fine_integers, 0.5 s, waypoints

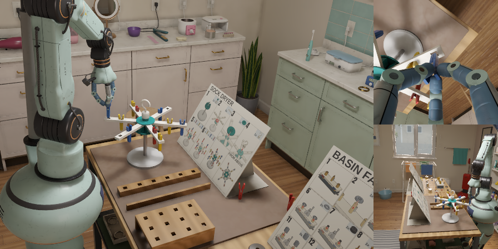R 199 204 256, 5 -3 -100, -5 100 -3, 6, tips 0 -11 147, 9 5 146, -10 6 146. Base. Camera -153 -1123 910, 41 77 -48, 90 -44 6
19873,20425,25559,-788,30912,-429,642,0,-1095,14660,914,525,14615,-1042,624,14631,0,0,0

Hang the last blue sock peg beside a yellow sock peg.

19870,20434,24640,-809,30895,-442,0,0,-695,14460,714,225,14515,-687,382,14436,0,0,0
